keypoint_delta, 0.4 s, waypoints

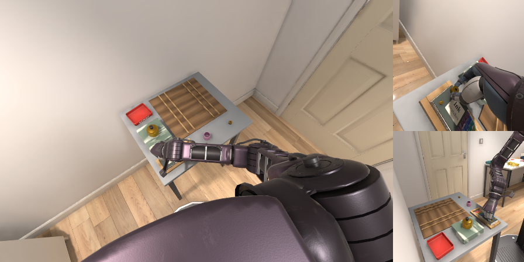R -153 682 250, 0 100 -1, -84 1 54, 5, tips 12 27 104, 13 52 105, 5 37 55, -8 35 50, -18 35 44. Base. Head -22 61. Camera 1507, 0 87 49, 100 0 0

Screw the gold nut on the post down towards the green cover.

R500500499494499494508499509t500499500i500501500m500500500r500500500l500499500 B500500500
